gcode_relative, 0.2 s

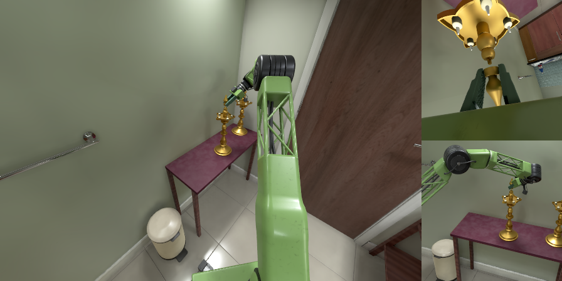R 982 -61 1109, -12 75 -65, -99 -15 0, 27. Base. Head -9 35. Camera 27 182 1504, 81 -12 -58, -15 -99 0

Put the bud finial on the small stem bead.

G91 G1 X-0.1 Y-0.2 Z-4.7 A0.0 B0.0 C0.0 S0.0
